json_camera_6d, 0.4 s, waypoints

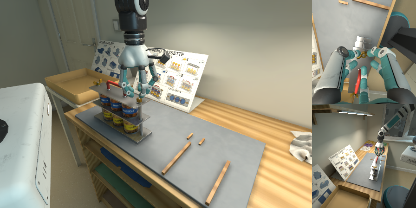R -60 -44 532, 1 88 48, -99 8 -12, 38, tips 0 -27 147, 26 -9 147, 16 22 146, -16 22 146, -26 -8 147. Base. Camera 1252, -1 -88 -48
{"arm": {"position": [-0.060, -0.044, 0.532], "rotation": [0.145, 0.478, -0.867, -0.989, 0.077, -0.123], "gripper": 0.038, "thumb": [0.000, -0.027, 0.147], "index": [0.026, -0.009, 0.147], "middle": [0.016, 0.022, 0.146], "ring": [-0.016, 0.022, 0.146], "little": [-0.026, -0.008, 0.147]}, "base": [0.000, 0.000, 0.000]}

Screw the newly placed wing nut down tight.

{"arm": {"position": [-0.063, -0.045, 0.534], "rotation": [0.298, 0.459, -0.837, -0.955, 0.150, -0.257], "gripper": 0.038, "thumb": [0.000, -0.027, 0.147], "index": [0.025, -0.009, 0.147], "middle": [0.016, 0.022, 0.147], "ring": [-0.017, 0.022, 0.147], "little": [-0.026, -0.008, 0.147]}, "base": [0.000, 0.000, 0.000]}
